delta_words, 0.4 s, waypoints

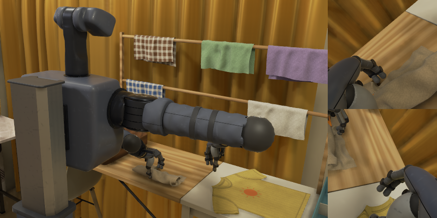R 214 568 1173, -1 100 0, -21 0 98, 40, tips 15 19 124, 24 74 125, 6 74 125, -10 40 66, -21 39 60. L -15 648 1265, 12 98 18, -55 21 -81, 61, tips 15 -9 124, 24 -85 125, 7 -85 125, -10 -40 66, -21 -39 59. Base. Camera 680, 1 28 96, 100 -4 0

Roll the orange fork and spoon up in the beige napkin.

R right 2 near 2 tipaway 0 open 1t500500500i500500500m500500500r500500499l500500500 L down 10 tipaway 0 close 6t500498500i500503500m500502500r500500500l501500500 B500500500
